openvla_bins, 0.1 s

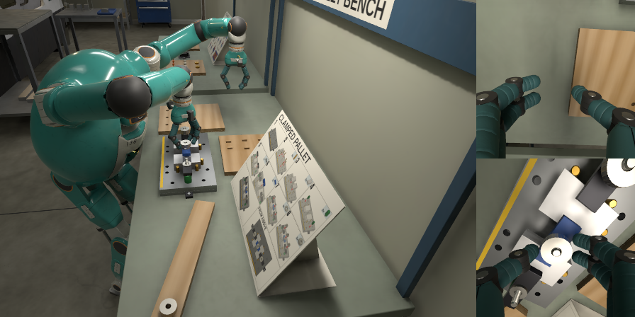R -184 -57 1085, -3 82 57, 67 -40 63, 39, tips 0 -28 146, 12 27 146, -12 27 147. L -14 -310 1319, -4 82 56, -98 7 -17, 36, tips 0 28 146, 12 -26 146, -12 -26 147. Base. Camera 663, 3 -83 -56

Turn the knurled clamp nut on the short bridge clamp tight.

128 128 128 129 94 105 78 128 128 128 128 128 128 128 128 128 128 128 128 128 128 128 74 128 128 128 128 128 128 128 128 128 128 128 128
